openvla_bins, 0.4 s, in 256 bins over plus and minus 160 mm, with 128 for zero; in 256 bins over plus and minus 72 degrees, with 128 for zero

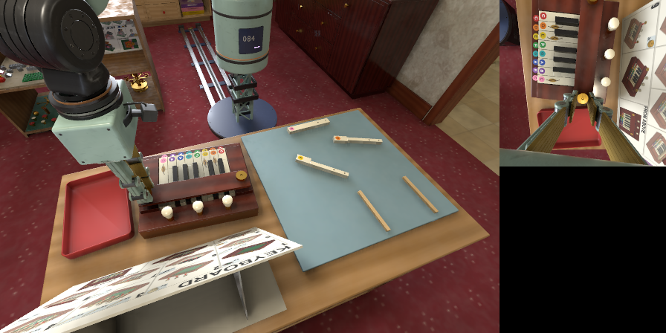R -246 51 541, -3 62 78, 19 77 -61, 26. Camera 1332, 2 -62 -78

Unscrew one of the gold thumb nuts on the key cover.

128 128 128 130 89 79 24
